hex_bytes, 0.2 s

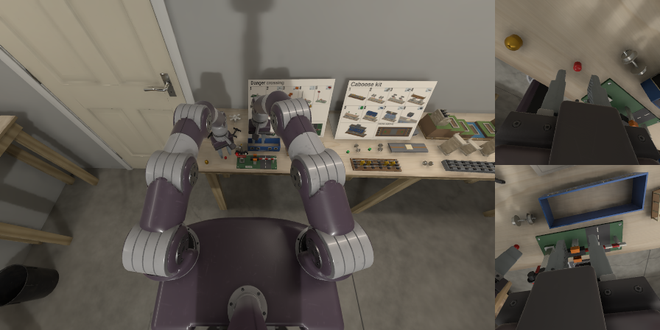R 53 750 565, 0 100 -1, 100 0 -3, 33. L -113 815 530, 4 99 -10, 88 1 48, 35. Base. Head 0 60. Camera 863, 0 87 49, 100 0 0

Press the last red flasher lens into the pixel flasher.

800800800800800800A6582E80188B800800800A0C800800800800800
